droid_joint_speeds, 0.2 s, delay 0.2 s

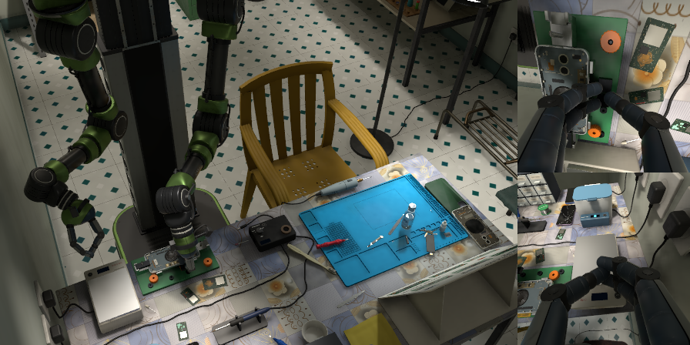R joints 45 -18 122 65 -97 37, 450 -337 157, 82 0 -58, 0 -100 0, 0, tips 0 -1 139, 12 0 144, -12 0 144. L joints -38 19 82 -21 -74 -141, 525 -92 63, -10 0 -100, 100 -1 -10, 2, tips 0 9 144, 12 -10 146, -12 -10 146. Torso joints 584. Base. Camera 1450 -313 1398, -63 31 -72, 42 91 1

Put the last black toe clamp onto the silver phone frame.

[0.00, 0.00, 0.00, 0.00, 0.00, 0.00, 1.00, 0.000, 0.000, 0.000, 0.000, 0.000, 0.000, 0.000, 0.000, 0.000, 0.01, -0.10, 0.27, 0.02, -0.15, -0.07, 1.00, 0.000, 0.000, 0.000, 0.000, 0.000, 0.000, 0.000, 0.000, 0.000, 0.000, 0.000, 0.000, 0.00]
